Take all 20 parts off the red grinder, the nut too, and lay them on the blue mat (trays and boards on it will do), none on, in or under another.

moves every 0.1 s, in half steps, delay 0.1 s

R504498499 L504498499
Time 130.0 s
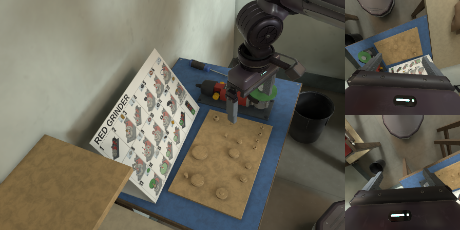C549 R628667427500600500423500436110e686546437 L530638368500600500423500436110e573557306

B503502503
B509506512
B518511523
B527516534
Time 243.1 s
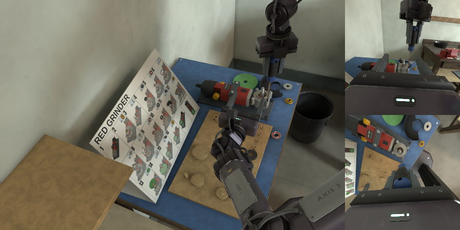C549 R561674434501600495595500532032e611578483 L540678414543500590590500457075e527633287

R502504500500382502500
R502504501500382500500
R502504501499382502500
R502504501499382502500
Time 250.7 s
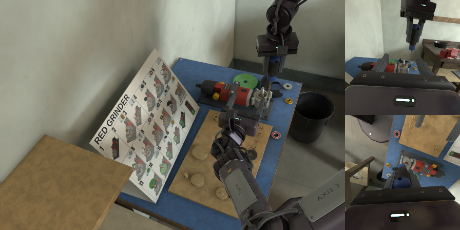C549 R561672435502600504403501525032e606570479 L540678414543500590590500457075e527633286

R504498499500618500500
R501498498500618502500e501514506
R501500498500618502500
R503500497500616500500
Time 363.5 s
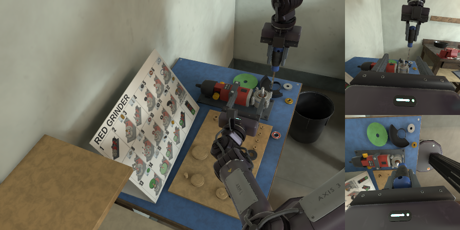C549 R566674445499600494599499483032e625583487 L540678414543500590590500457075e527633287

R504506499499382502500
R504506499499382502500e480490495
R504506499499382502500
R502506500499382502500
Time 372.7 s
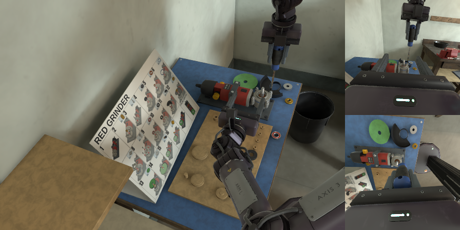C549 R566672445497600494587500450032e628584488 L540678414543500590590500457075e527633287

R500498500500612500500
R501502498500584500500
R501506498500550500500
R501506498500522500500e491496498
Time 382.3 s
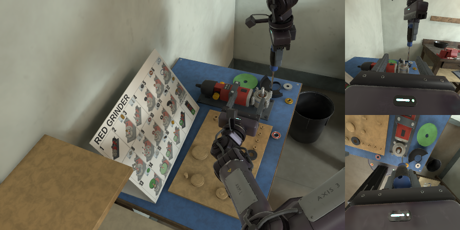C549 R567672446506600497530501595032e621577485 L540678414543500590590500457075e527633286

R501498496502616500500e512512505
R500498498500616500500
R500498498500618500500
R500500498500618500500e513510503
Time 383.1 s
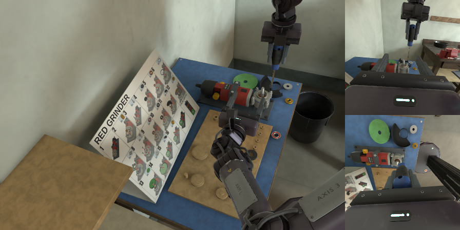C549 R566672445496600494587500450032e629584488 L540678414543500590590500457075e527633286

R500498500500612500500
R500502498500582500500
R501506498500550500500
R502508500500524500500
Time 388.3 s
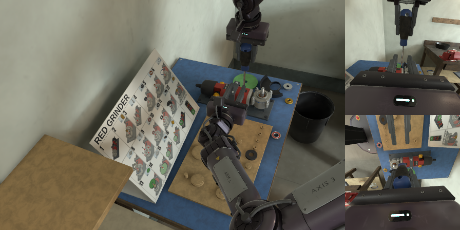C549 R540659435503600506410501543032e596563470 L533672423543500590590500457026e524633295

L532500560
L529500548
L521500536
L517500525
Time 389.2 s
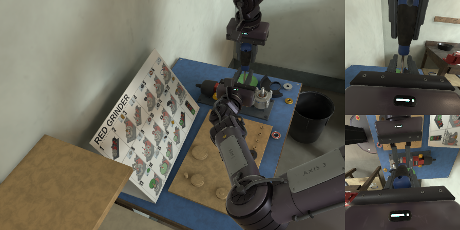C549 R540659436503600505410501543032e596563470 L541673438543500590590500457026e525637306

hold
hold
L502500500
hold
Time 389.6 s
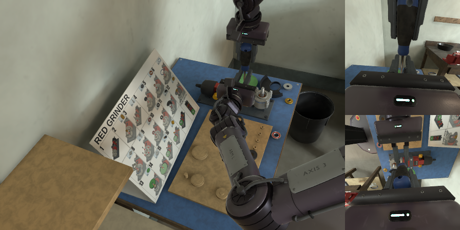C549 R540659436503600505410501543032e596563470 L541673438543500590590500457006e525637306

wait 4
R501498498500500500514
hold
hold
hold
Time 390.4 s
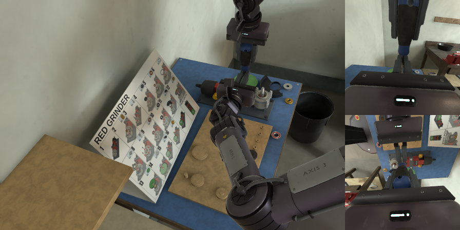C549 R540659436503600506410500543032e596563470 L541673438543500590590500457005e525637306

hold
hold
R503500497497500503500
R501498496482500509500
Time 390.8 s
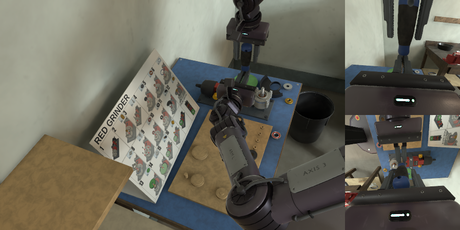C549 R540659436502600505410500543046e597563470 L541673438543500590590500457005e525637306

R500496494465500517500
R500496492452500522500
R500494492443500527500
R500494492441500527500
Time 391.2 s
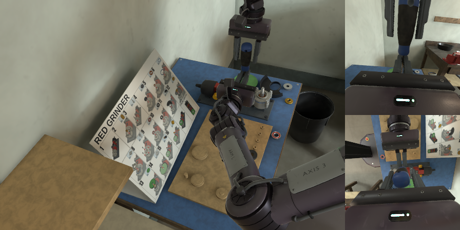C549 R539658434487595471410500543046e615573483 L541673439543500590590500457005e525637306

R499492490441500527500
R498490490441500527500
R498490492441500527500
R498490492441500529500
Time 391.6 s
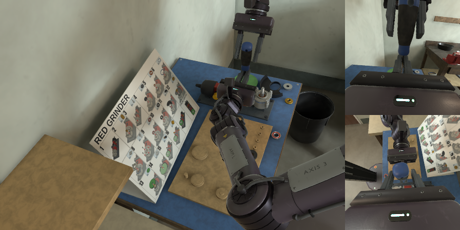C549 R538657433470569434409501542046e634587488 L541673439543500590590500457005e525637306

R499490496441502529500
R501490498441502527500
R501490498443500527500
R501492498448500523500
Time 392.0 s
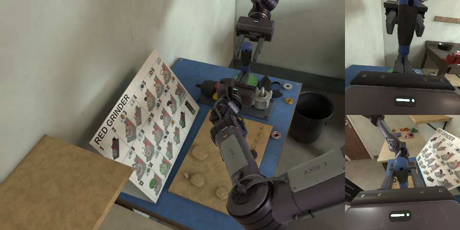C549 R538655433459527413410500543046e641598488 L541673439543500590590500457005e525637306

R503494497457500519500
R503496495476500512500
hold
R501498496498500500500
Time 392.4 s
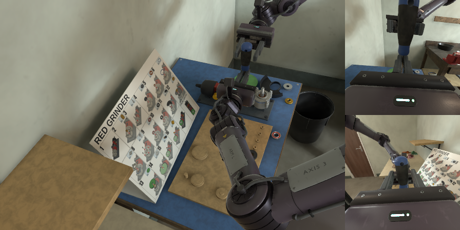C549 R538654433457505410410499543046e640604488 L541673439543500590590500457005e525637306

hold
hold
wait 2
R500498494
hold
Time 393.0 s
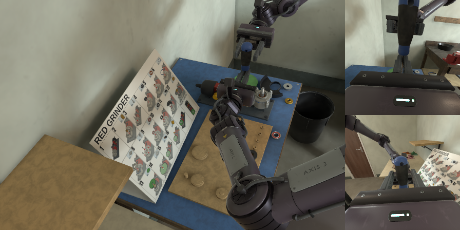C549 R538654433457505410410500543046e639604488 L541673439543500590590500457005e525637306

hold
hold
R501500498500500500460
R501500498500500500460
R501498496500500500460
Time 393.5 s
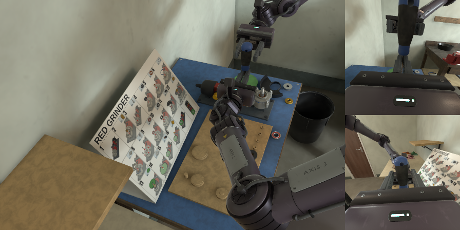C549 R538654433457505410410500543046e639604488 L541673439543500590590500457005e525637306

hold
R503498495500500500460
R501498498
hold
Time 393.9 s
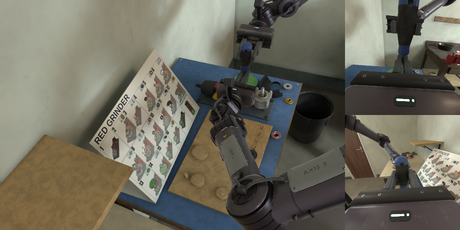C549 R538654433457504410410500543032e639604488 L541673439543500590590500457005e525637306

hold
hold
hold
L501498496500500500525
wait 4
L501498498
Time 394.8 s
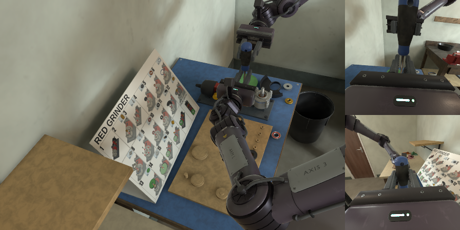C549 R538654433457505410410500543032e639604488 L541673439543500590590500457030e525637306

hold
hold
L497498486
L488498468
L479498448
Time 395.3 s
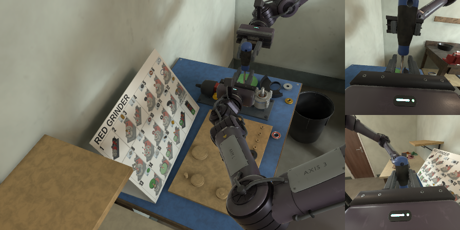C549 R538654433457505410410500543032e639604488 L540673437543500590590500457030e525636303

L469498427
R499500504505508497500 L475500416
R494506518515522492500 L488500410
R488512536523540486500 L508502409
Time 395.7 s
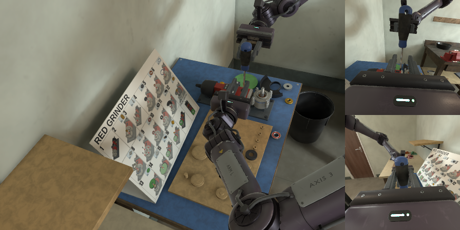C549 R538655434453508412412501547032e643602488 L535673421543500590590500457030e525632289

R485516553531556478500 L525502409
R484520566533564469500 L533502411
R485522570530566464500 L533502411
R487528571527564460500 L533506411
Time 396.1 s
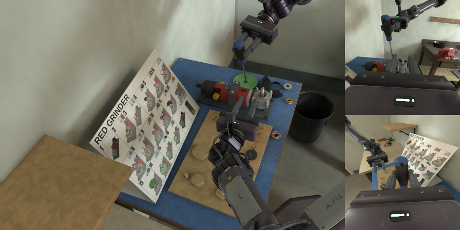C549 R534659446426537443439501579032e656598485 L540674402542500591591500458030e530626273

R488534575522564455500 L532506414
R490538577517562452500 L532504414
R496542573512560450500e430488518 L530504416
R498548573508558449500e404484518 L529502427
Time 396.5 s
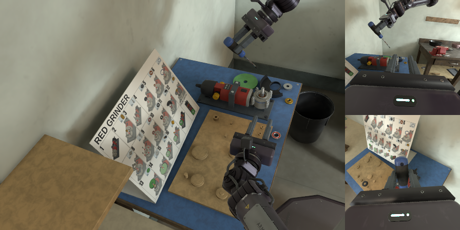C549 R532667463428568486483501598032e651596487 L546675382542500591591500458030e537618261

R498554575503556446500e382486513 L523502443
R502562572495552446500e373490505 L514502466
R503568569488550445500e364490493 L507500486
R504570565486546446500e366504482 L503500497
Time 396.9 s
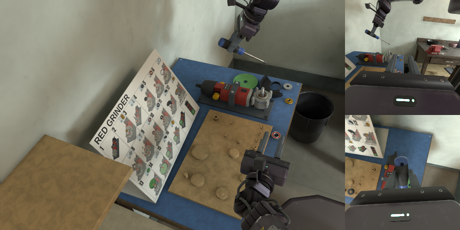C549 R532680479461591508524501597032e626594488 L550675372543500590590500457030e540615256

R502568557483542451500e368516469 L502498500
R505558544482536461500e383512461 Le493500506
R504538532487526472500e410510463
R502518518492514484500e441510470
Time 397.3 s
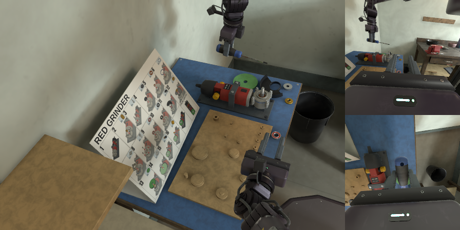C549 R532694491495600503551500586032e602596481 L550675372543500590590500457030e539614257

R503508505e473506482
hold
hold
hold
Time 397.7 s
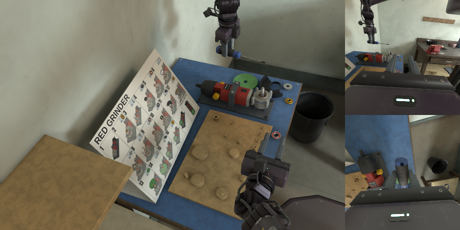C549 R532696493500600500555500584032e600596480 L551675372543500590590500457030e540614256

hold
hold
R502498500
hold
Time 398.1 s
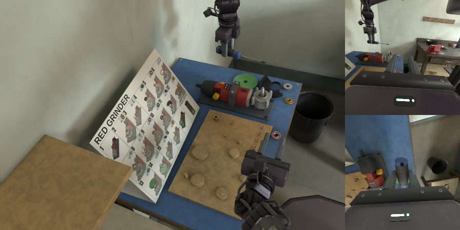C549 R532696493500600500554500584032e599596480 L550675372543500590590500457030e539614257

hold
R504498499
B506500500
B516499500
B527498500
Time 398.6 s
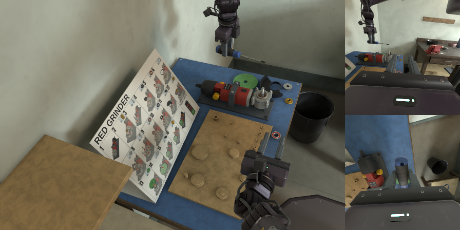C549 R531695494500600500555500584032e597597481 L549675373543500590590500457030e537614258

B535498500
B540498500
B541498500
B537498500
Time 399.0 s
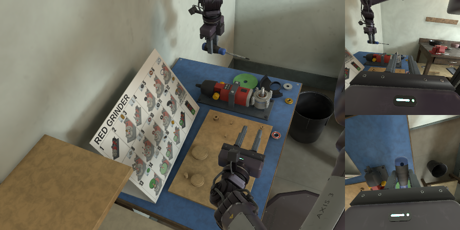C549 R514697503501600500554500584032e582597489 L532676382543500590590500457030e522614266

B530498500
B520499500
B510500500
hold
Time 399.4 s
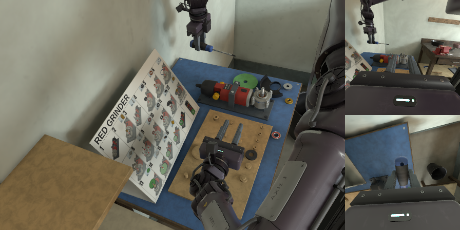C549 R506696507500600500554500584032e575596494 L524675386543500590590500457030e514614270

hold
hold
hold
hold
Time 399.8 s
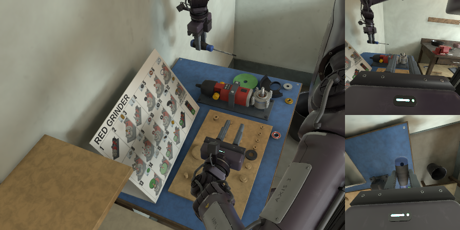C549 R507696506500600500554500584032e574596494 L525675386543500590590500457030e514614270

hold
hold
hold
hold
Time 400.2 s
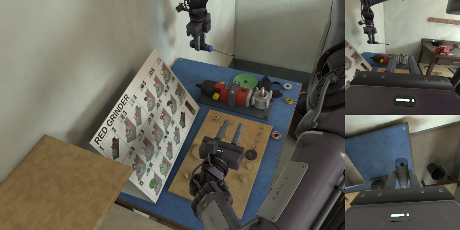C549 R507696507500600500554500584032e574596494 L525675386543500590590500457030e514614270

R500516500
R497536503
R493556506
R490568509
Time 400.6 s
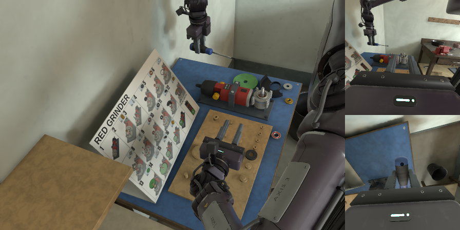C549 R505704508500600500555500584032e570601492 L525675386543500590590500457030e514614270

R491572506
R495568505
R499558502
R502544500
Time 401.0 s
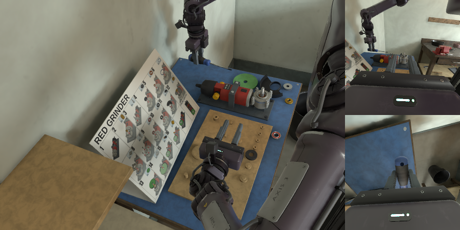C549 R504719509500600500555500584032e564611485 L525675386543500590590500457030e514614270

R502530500
R504520499
R504510499
hold
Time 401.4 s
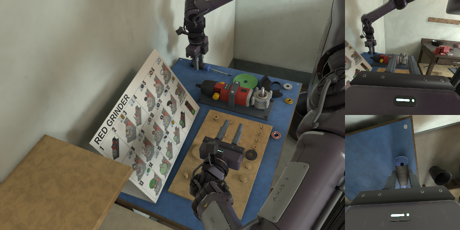C549 R503724509500600500554500584032e562615483 L525675386543500590590500457030e514614270

hold
hold
R503500497500500500520
hold
hold
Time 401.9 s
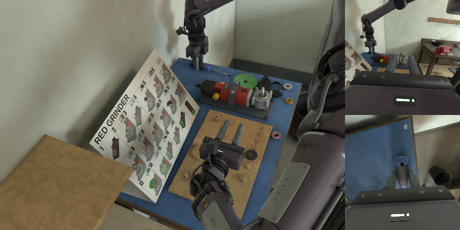C549 R503724509500600500554500584032e562615483 L525675386543500590590500457030e514614270

hold
hold
hold
hold
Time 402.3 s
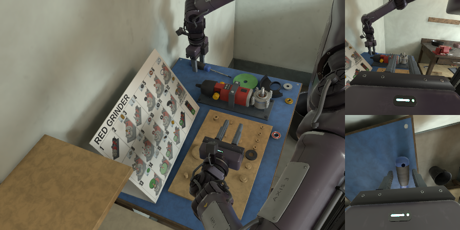C549 R503725509500600500554500584052e562615483 L525675386543500590590500457030e514614270

hold
R504486499
R504468499
R504446499
R504424499
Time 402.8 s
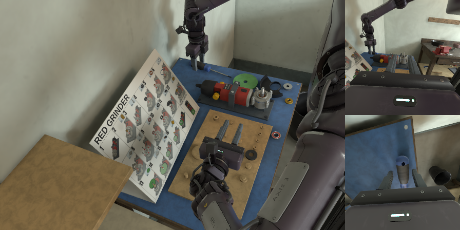C549 R504720509500600500554500584052e565610486 L525675386543500590590500457030e514614270

R504410499
R504408499
R504420499
R502440500
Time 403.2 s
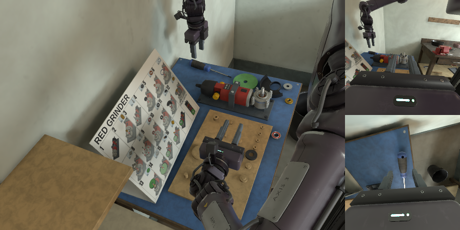C549 R504701509500600501554500584052e570599492 L525675386543500590590500457030e514614270

R502464500
R501484498
hold
hold
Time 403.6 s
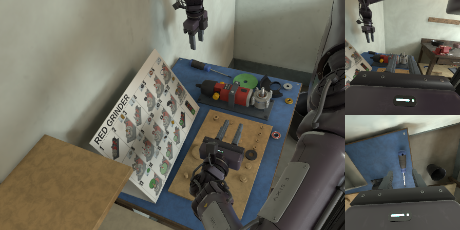C549 R503694509500600500554500584052e571597492 L525675386543500590590500457030e514614270

hold
B496500500
B484500500
B468500500
